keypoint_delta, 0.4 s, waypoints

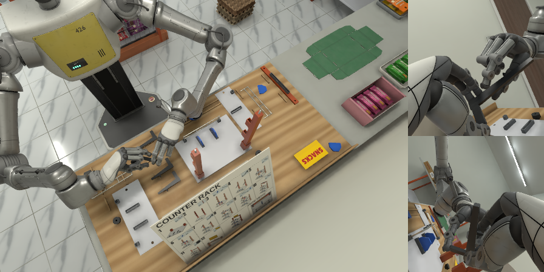R -218 730 215, 79 59 18, 33 -65 68, 14, tips 15 29 135, 16 71 136, 7 48 80, -11 44 72. L -180 751 226, -36 63 -69, 0 74 67, 45, tips 13 -17 134, 25 -79 135, 7 -78 135, -11 -47 60. Base. Camera 1701, -2 92 38, 100 2 0

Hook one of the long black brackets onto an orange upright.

R502502501502497502499503496t501503500i500498500m500500500r500500500 L500500500500489490500510510t498478496i499509498m500511497r500501500
